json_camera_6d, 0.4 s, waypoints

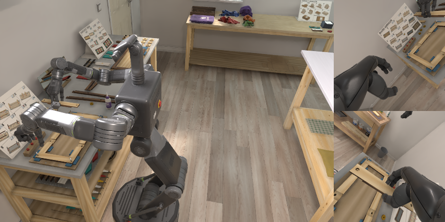R -624 -52 1443, -2 79 62, -18 60 -78, 25, tips 15 27 124, 23 67 125, 6 67 125, -9 37 60, -21 40 53. L -556 130 1052, -1 78 62, 88 31 -37, 46, tips 15 -16 124, 24 -77 125, 6 -77 125, -10 -40 66, -22 -39 60. Base. Camera 1119, 1 -79 -62
{"right": {"position": [-0.624, -0.052, 1.443], "rotation": [0.983, 0.131, -0.129, -0.182, 0.603, -0.777], "gripper": 0.025, "thumb": [0.015, 0.027, 0.124], "index": [0.023, 0.067, 0.125], "middle": [0.006, 0.067, 0.125], "ring": [-0.009, 0.037, 0.060], "little": [-0.021, 0.040, 0.053]}, "left": {"position": [-0.556, 0.130, 1.052], "rotation": [0.481, -0.542, 0.689, 0.877, 0.306, -0.372], "gripper": 0.046, "thumb": [0.015, -0.016, 0.124], "index": [0.024, -0.077, 0.125], "middle": [0.006, -0.077, 0.125], "ring": [-0.010, -0.040, 0.066], "little": [-0.022, -0.039, 0.060]}, "base": [0.000, 0.000, 0.000]}

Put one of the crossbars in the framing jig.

{"right": {"position": [-0.620, 0.091, 1.465], "rotation": [0.983, 0.131, -0.130, -0.183, 0.603, -0.777], "gripper": 0.011, "thumb": [0.016, 0.042, 0.120], "index": [0.022, 0.060, 0.123], "middle": [0.006, 0.060, 0.122], "ring": [-0.009, 0.037, 0.060], "little": [-0.021, 0.040, 0.052]}, "left": {"position": [-0.556, 0.129, 1.053], "rotation": [0.481, -0.540, 0.691, 0.877, 0.305, -0.372], "gripper": 0.046, "thumb": [0.015, -0.016, 0.124], "index": [0.024, -0.076, 0.125], "middle": [0.006, -0.077, 0.125], "ring": [-0.010, -0.040, 0.066], "little": [-0.021, -0.039, 0.059]}, "base": [0.000, 0.000, 0.000]}
